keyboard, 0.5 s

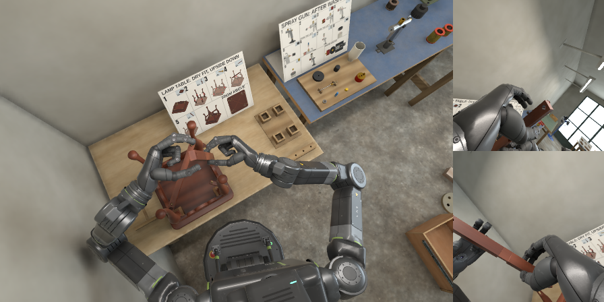R -48 684 210, -96 13 -24, -26 -21 94, 16, tips 14 29 124, 24 60 126, 5 61 125, -10 43 56, -22 42 51. L -81 553 171, 97 5 22, 20 24 -95, 46, tips 15 -16 125, 24 -77 125, 6 -77 125, -10 -40 65, -22 -40 59. Base. Camera 1181, 0 95 31, 100 0 0

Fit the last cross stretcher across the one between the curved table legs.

R> d43 f22 w48 k2 e3 l9 x14 L> d2 s1 little 1 1 1
